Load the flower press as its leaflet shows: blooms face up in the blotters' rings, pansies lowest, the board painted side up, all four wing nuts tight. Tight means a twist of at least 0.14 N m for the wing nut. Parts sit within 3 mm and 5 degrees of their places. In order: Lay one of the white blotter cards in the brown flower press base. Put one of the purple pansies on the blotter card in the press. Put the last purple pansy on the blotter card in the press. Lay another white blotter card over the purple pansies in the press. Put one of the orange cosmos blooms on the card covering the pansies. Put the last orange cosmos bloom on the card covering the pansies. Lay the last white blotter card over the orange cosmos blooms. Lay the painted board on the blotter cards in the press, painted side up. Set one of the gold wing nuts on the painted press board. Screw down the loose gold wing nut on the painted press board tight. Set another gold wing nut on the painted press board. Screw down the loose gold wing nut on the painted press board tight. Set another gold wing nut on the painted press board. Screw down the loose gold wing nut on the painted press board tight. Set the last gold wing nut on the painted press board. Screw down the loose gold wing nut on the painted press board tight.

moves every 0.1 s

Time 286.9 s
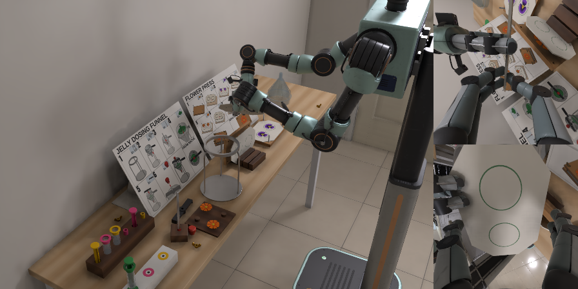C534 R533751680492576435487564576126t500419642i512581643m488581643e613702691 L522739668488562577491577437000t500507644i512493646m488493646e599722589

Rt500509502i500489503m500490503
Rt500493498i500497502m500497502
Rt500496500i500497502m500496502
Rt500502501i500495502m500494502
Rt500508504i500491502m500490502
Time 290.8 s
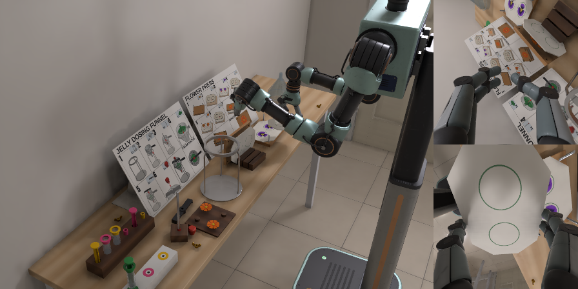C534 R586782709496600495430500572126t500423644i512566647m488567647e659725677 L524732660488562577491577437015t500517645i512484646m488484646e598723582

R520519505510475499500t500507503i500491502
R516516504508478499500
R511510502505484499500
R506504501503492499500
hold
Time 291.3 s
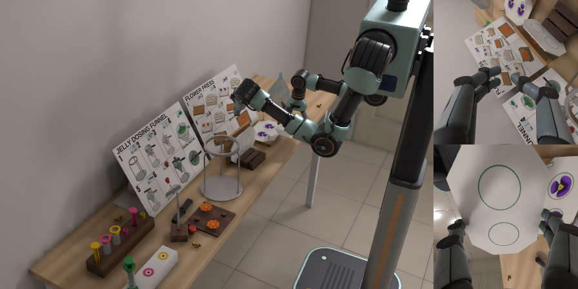C534 R592788711497600505413495549126t500422644i512566647m488566647e665725673 L524732660488562577491577437015t500517645i512484646m488484646e598723582

hold
hold
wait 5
R490501507t500506502i500493502m500494501
R479502514i500494501m500495501
R470502520t500505502i500495501m500496501
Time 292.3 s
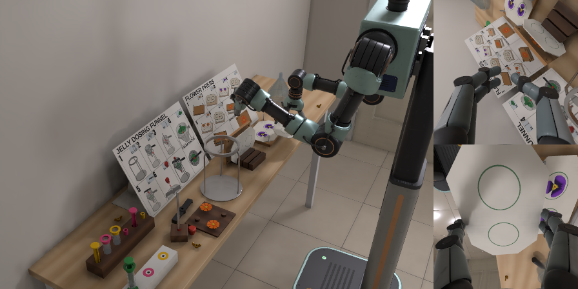C534 R587789714497600505413495549126t500421644i512565647m488566647e660725677 L524732660488562577491577437015t500517645i512484646m488484646e598723582

R466503522i500496501
R464503523500500500500t500505502
R465503523i500497501m500497501
R468504521500500500500
R472506518
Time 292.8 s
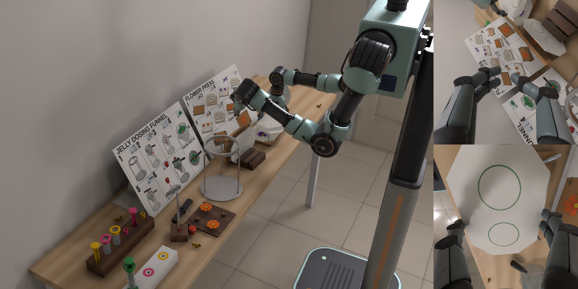C534 R569792726499600504413497549126t500422644i512566647m488566647e641720689 L523732660488562577491577437015t500517645i512484646m488484646e598723582

R480511513t500504502
R490516507
R498518502
R500517500
R501513500
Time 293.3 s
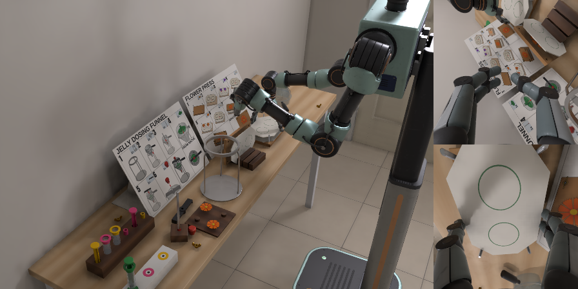C534 R563800730499600504413497549126t500421644i512566647m488566647e632715695 L524732660488562577491577437015t500517645i512484646m488484646e598723582

R501508500
hold
R501500499
hold
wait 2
R502499499500499500500
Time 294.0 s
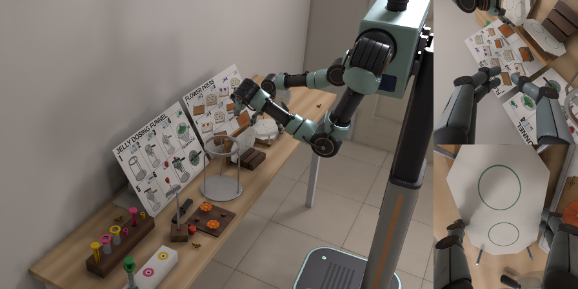C534 R563803730498600505413496549126t500421644i512566647m488566647e631714695 L524732660488562577491577437015t500517645i512484646m488484646e598723582

R503499499500498500500
R502500499
Rt500503501i500497500m500498500
Rt500501500i500499500m500499500
R501499499t500499500i500501500m500501500
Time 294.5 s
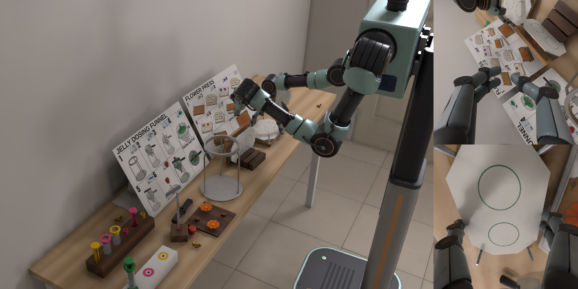C534 R563803730498600504412496548126t500421644i512566647m488566647e631715695 L524732660488562577491577437015t500517645i512484646m488484646e598723582

Rt500498499i500502500m500502500
Rt500497498i500504500m500504500
Rt500496498i500505501m500505500
Rt500497498i500510497m500510497
Rt500501500i500508497
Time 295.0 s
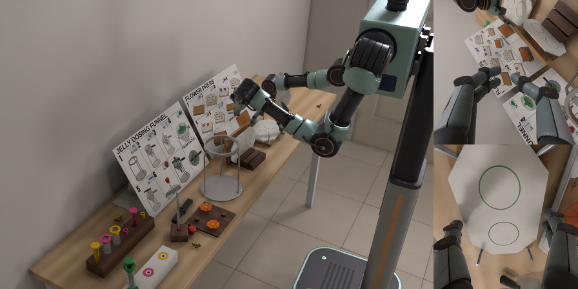C534 R563803730498600504412496548126t500416641i512574647m488574646e631715695 L524732660488562577491577437015t500517645i512484646m488484646e598723582

hold
Rt500502501
hold
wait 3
Lt500503501i500497501m500497501
Lt500516506i500483505m500483505
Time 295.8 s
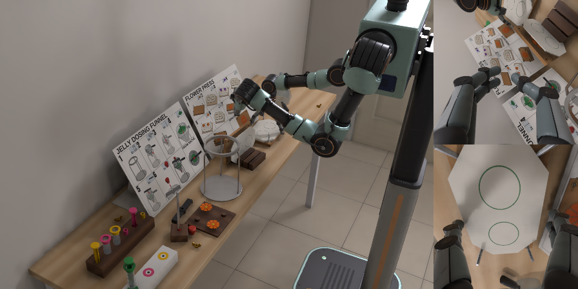C534 R563803730498600504412496548126t500419642i512579644m488579644e631715695 L524732660488562577491577437016t500518645i512484646m488484647e598723582

Lt500535506i500467505m500465505
Lt500549500i500454501m500453501
Lt500541495i500461496m500462496
Li500472495m500473495
Lt500511497m500487496
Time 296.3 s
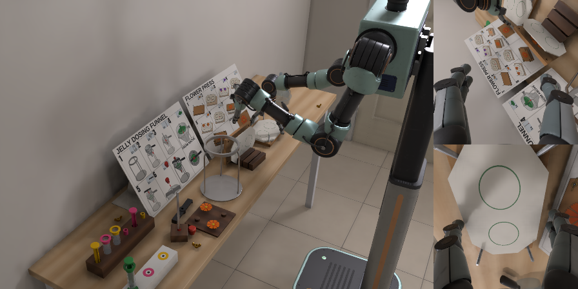C534 R563803730498600504412496548126t500419642i512579644m488579644e631715695 L524732660488562577491577437125t500572646i512430648m488429648e598723582

Lt500505499i500493498
hold
hold
R501489500 L497501482496503503500t500491500i500508500m500508500
R501479500 L492504464491506507500t500487500i500512500m500512500
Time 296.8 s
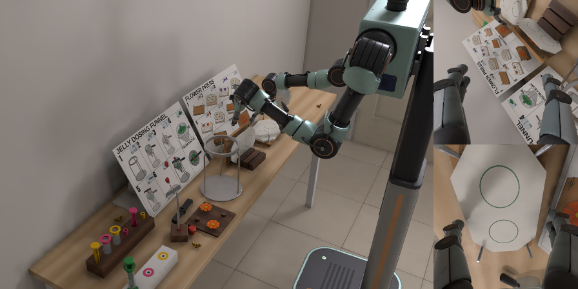C534 R563800730498600504412496548126t500419642i512579644m488579644e632715695 L522733655488565575486574434122t500570647i512431647m488431647e597723580

R501475499 L489506450488508508500i500511499m500511499
R501477498 L487507444487509507500t500492499i500510499m500510499
R501484498 L486509440487508505500t500494500i500511500m500511500
R501494499 L486510442487507502500t500494499i500513500m500512500
L486512444487505500500t500494499i500513500m500512500
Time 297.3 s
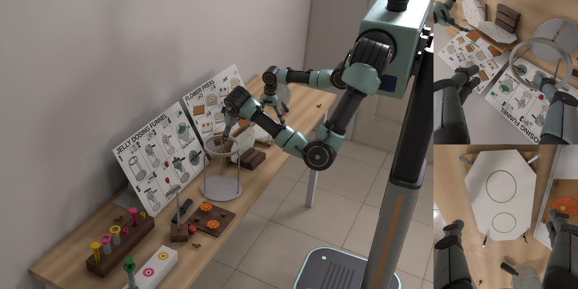C534 R564793729498600505412496548126t500419642i512579644m488579644e635717693 L515738625492580559470555422090t500557646i512450647m488449647e586718555

L486513444486503499500t500493500i500512496m500512496
L487517445487501498500t500492500i500512490m500512490
L487520445487499497500t500491500i500506493m500507493
L488526447487497496500t500491497i500504493m500504493
L489530451487495495500t500491493i500503494m500503494
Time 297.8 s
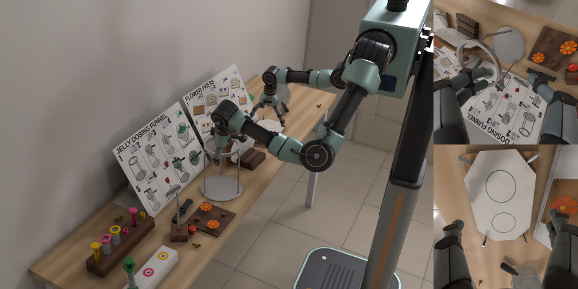C534 R563793729498600505412496548126t500419642i512579644m488579644e635717693 L508750596496592539474537411063t500544644i512464637m488464637e580709539

L490536455487493495500t500491489
L491540460487492496500t500495493
L494545465487492497500t500496494
L496548467487492497500t500498496
L497550471487493498500t500499502i500502500m500502500
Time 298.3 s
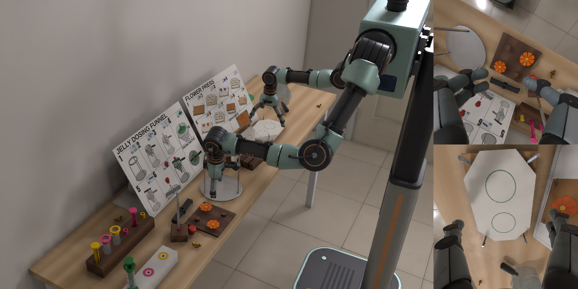C534 R563793730498600505412496548126t500419642i512579644m488579644e635717693 L503774575500598517489517402052t500536633i512466633m488466633e580710541

L498551475487493499500t500501502i500500501m500501500
L499547480488495500500t500499500i500501500
L499539484489498501500t500499497i500499500m500499500
L500522492493499501500
L501507498
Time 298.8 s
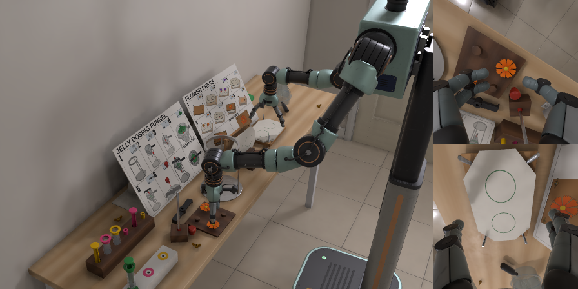C534 R563793730498600505412496548126t500419642i512579644m488579644e635717693 L502794567500600501495501400052t500535633i512466633m488466633e577713551

hold
hold
hold
L501499500
hold
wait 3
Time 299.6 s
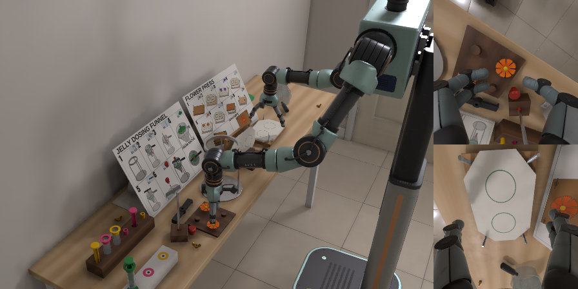C534 R563793729498600505412496548126t500419642i512579644m488579644e635717693 L502794567500600500495500400052t500535632i512466633m488466633e578713551

hold
R501499501
hold
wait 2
L501507500
L501516500
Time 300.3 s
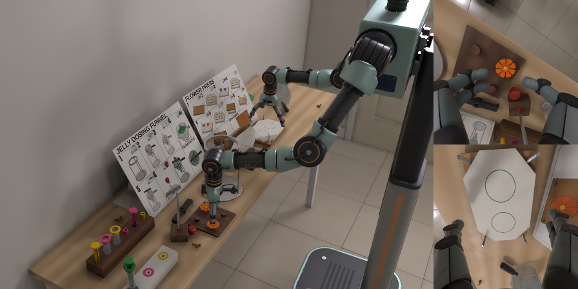C534 R563793730498600505412496548126t500419642i512579644m488579644e635717693 L502795566500600500495500400052t500535632i512466633m488466633e577713552

L501521501500501500500
L500521501
L501518500
L501513500
L501506500
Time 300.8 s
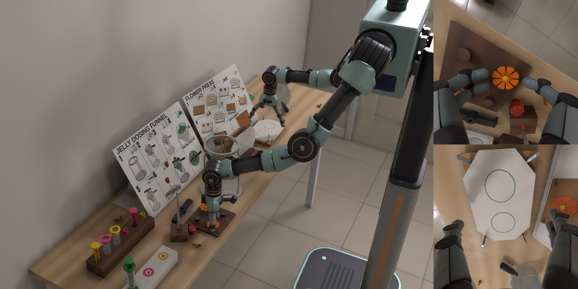C534 R563793730498600505412496548126t500419642i512579644m488579644e635717693 L502806567500600500494500400052t500535632i512466633m488466633e573712558

L501501500
hold
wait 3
Lt500495497i500505497m500505497
hold
Li500505498m500505498
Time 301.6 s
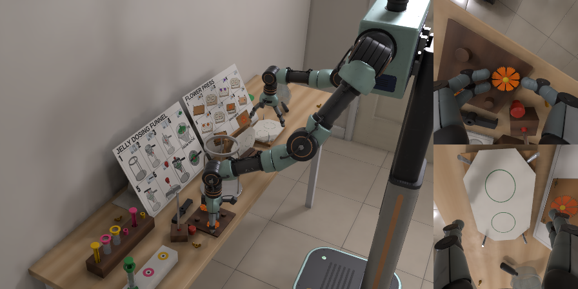C534 R563793730498600505412496548126t500419642i512579644m488579644e635717693 L502806567500600500494500400045t500532630i512469631m488469631e573712558

Li500504499m500505499
Lt500499500i500505500m500505500
Lt500496500
Lt500495500i500500499m500499500
Lt500497500i500501500m500501500
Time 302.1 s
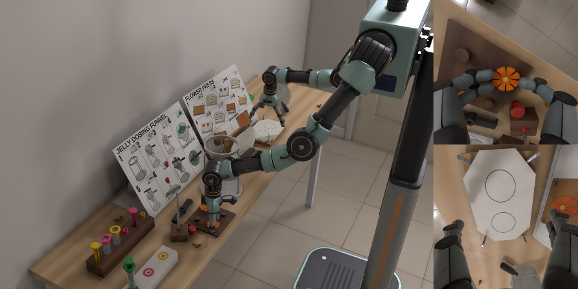C534 R563793730498600505412496548126t500419642i512579644m488579644e635717693 L502806567500600500494500400036t500528629i512474630m488474630e573712558

Lt500500499i500501500m500502500
Lt500499499i500503500m500505499
Lm500504499
Lt500497499i500504499m500504499
Lt500496499m500504499
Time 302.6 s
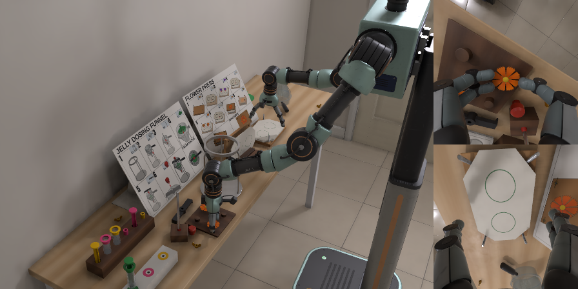C534 R563793730498600505412496548126t500419642i512579644m488579644e635717693 L502806567500600500494500400035t500528629i512475630m488475631e573712558

hold
Lt500497499i500503499m500503499
R502494498 L502494500i500502499
R503485495 L503484501t500498499m500502499
R504480492501499500500 L510479505500502501500i500501500
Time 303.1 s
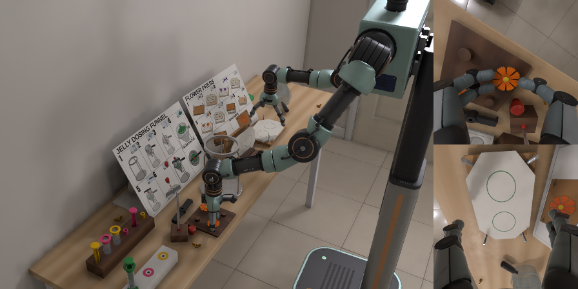C534 R564790729498600505412496548126t500419642i512579644m488579644e636718692 L502804567500600500494500400035t500528630i512475630m488475630e575713556

R504479492 L523480512501506502500m500502500
R504483492501500501500 L536483519502509503500
R503490496501500501500 L545485524502510504500t500499500
L551487527502510504500
L552488528503508504500m500501499
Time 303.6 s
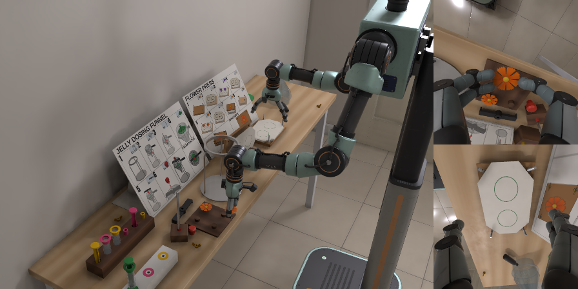C534 R565784726497600506412495547126t500419642i512579644m488579644e639719689 L518796575495600502481501402035t500528630i512475631m488475631e597719547

L553488528503507504500
L553488527504505504500
L550488524504503504500
L546489522503500504500
L536491517503499503500m500501500
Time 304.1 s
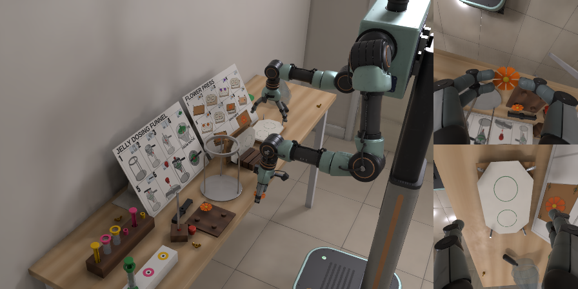C534 R565784726497600506412495547126t500419642i512579644m488579644e638719689 L547789590487599509472505404035t500528630i512476631m488475630e624721546

L520495510
hold
R500499500
hold
hold
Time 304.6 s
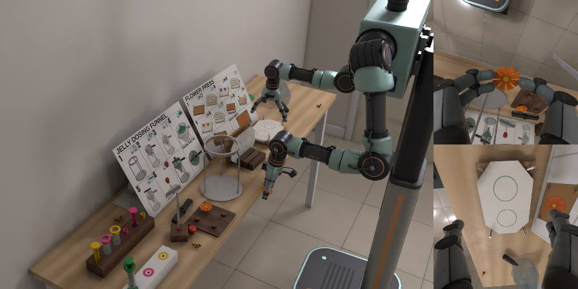C534 R565784726498600506412495547126t500419642i512579644m488579644e638719689 L551788593486598511473507404035t500528630i512476631m488475631e629721548

hold
B500500496
B501499487
B501498476
B502497464
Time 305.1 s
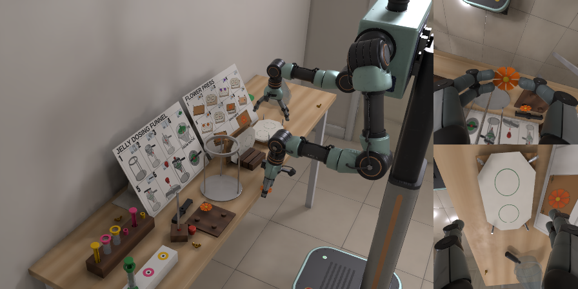C534 R569783730498600506413495550126t500419642i512579644m488579644e641719690 L550788597486598511469507405035t500528630i512476631m488475631e626721549

B502496453
Li500499500 B503495443
Li500499500 B503494435
Li500501500 B504494429
Li500501500 B504493424
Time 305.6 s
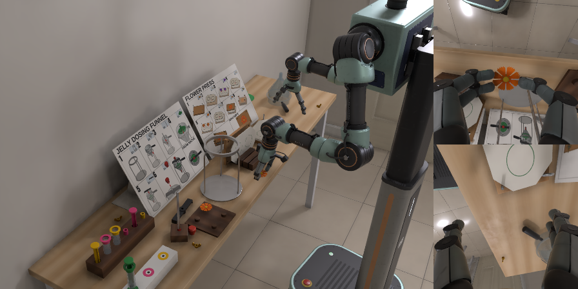C534 R591784747499600507424495565126t500419642i512579644m488579644e657719695 L548788620488598514452507412035t500528630i512475631m488475631e613721561

B504493421
B503493420
B503493421
B504493422
B504494428
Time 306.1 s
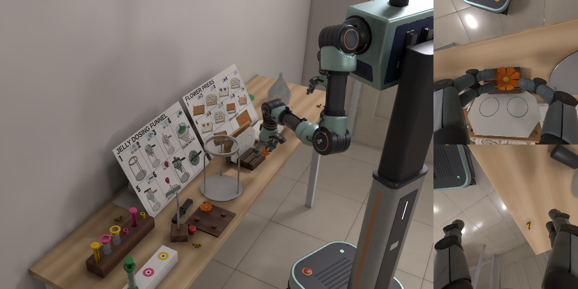C534 R636784766501600507448495586126t500419642i512579644m488579644e679719696 L555788659493598517427506432035t500528630i512475631m488475631e599721580

B503495434
B502495443
L500499498 B502496452
B502497461
B502498473
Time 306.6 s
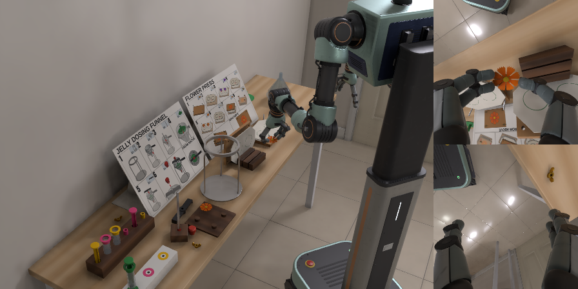C534 R664784770502600506465495594126t500419642i512579644m488579644e695719693 L565788680496598517416506447035t500528630i512475631m488475631e592721595

B501498484
hold
hold
hold
hold
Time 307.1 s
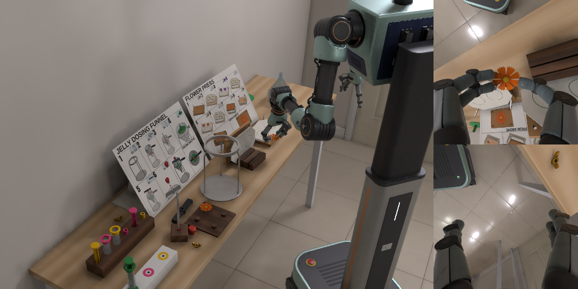C534 R670784771502600506469495595126t500419642i512579644m488579644e697719693 L567788684497598518414507450035t500528630i512475631m488475631e592721598

hold
hold
L502501515498495499500
L503502531496491498500
L503503544495489498500
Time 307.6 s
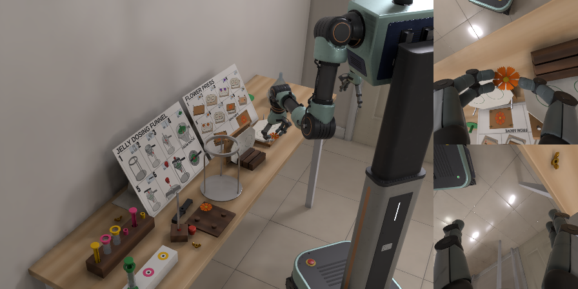C534 R670783770503600506469495595126t500419642i512579644m488579644e697719693 L567788688498599516416507446035t500528630i512475631m488475631e594724606

L501504549494489499500
L494503549493493499500
L487502545493497498500
L479501536494501498500
L476500527495504499500
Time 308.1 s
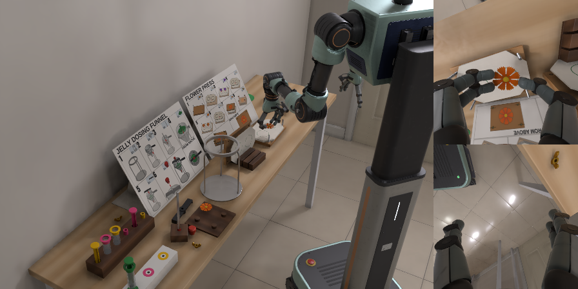C534 R670784771503600506469495595126t500419642i512579644m488579644e697719692 L563791714500600502423501436035t500528630i512475631m488475631e591724638

L482500514
hold
hold
hold
hold
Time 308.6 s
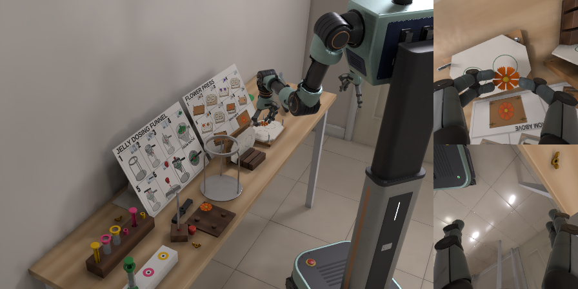C534 R670784771503600506469495595126t500419642i512579644m488579644e697719692 L558791718500600500421500438035t500528630i512475631m488475631e587722643

hold
hold
hold
hold
hold
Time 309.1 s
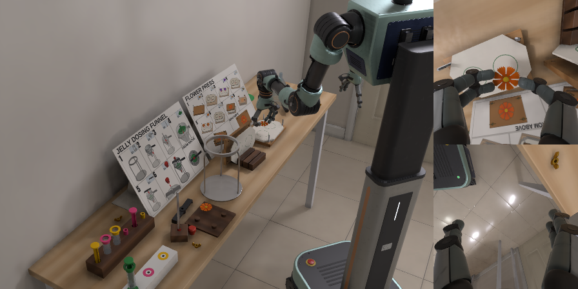C534 R670784771503600506469495595126t500419642i512579644m488579644e697719692 L558791718500600500422500438035t500528630i512475631m488475631e587722643

hold
L501507500500501500500
L500516500500502499500
L500521500499502499500
L500522499500502500500
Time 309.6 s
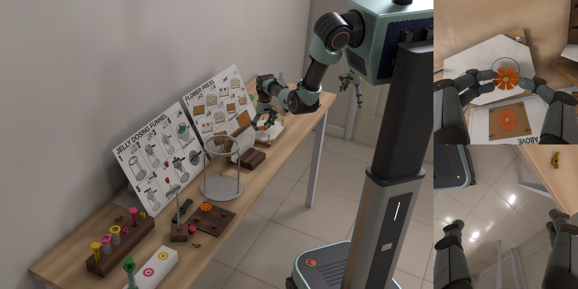C534 R670784771503600506469495595126t500419642i512579644m488579644e697719692 L558797718501600499420500440035t500528630i512475631m488475631e586722645

L501517499
L501512499
hold
L501501499
hold
hold
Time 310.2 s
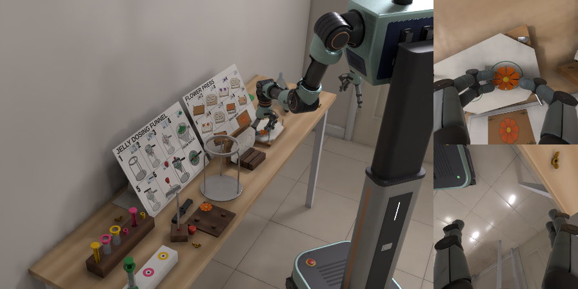C534 R670784771503600506469495595126t500419642i512579644m488579644e697719692 L559803718500600500420500441035t500528630i512475631m488475631e586721647

hold
L500500499
L500501499
L500501499
L500501499
Lt500500499m500501500
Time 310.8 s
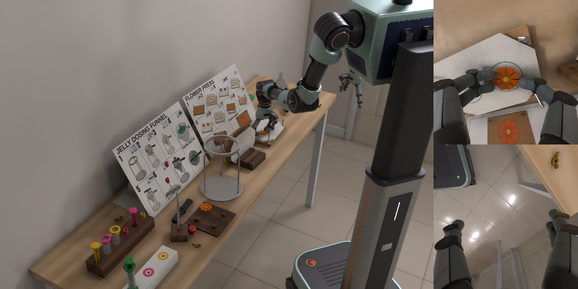C534 R670784771503600506469495595126t500419642i512579644m488579644e697719692 L558804718500600500420500441035t500528630i512475631m488475631e586721647

Lt500501500i500499500m500499500
Lt500502500i500497500m500497500
Lt500504500i500495500m500495500
Li500494500m500494500
Lm500496500
